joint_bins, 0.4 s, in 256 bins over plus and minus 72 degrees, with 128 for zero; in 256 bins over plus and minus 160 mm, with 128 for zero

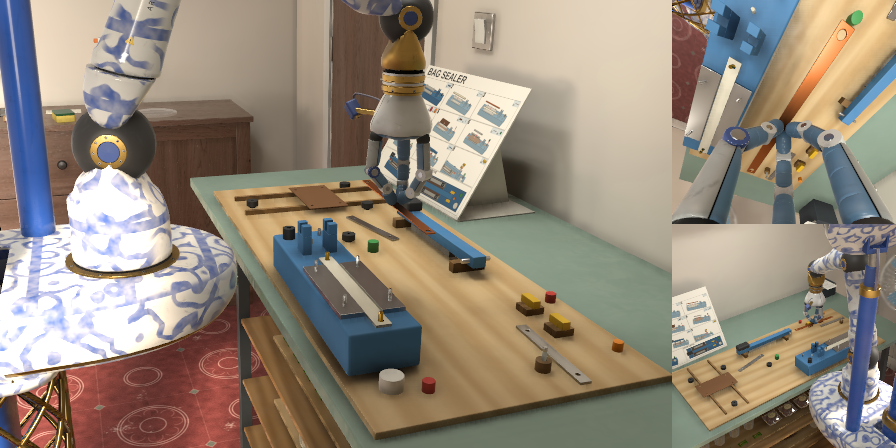R joints 12 13 -3 111 1 57 -15, 448 -99 169, 0 0 -100, 100 0 0, 2, tips 0 -9 147, 6 8 147, -7 4 144. Torso joints 526. Base. Camera 18 -1032 470, 32 89 -32, 94 -33 2

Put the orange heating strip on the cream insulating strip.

140 119 121 142 128 123 109 0 128 128 128 128 128 128 128 128 128 128 128 128 128
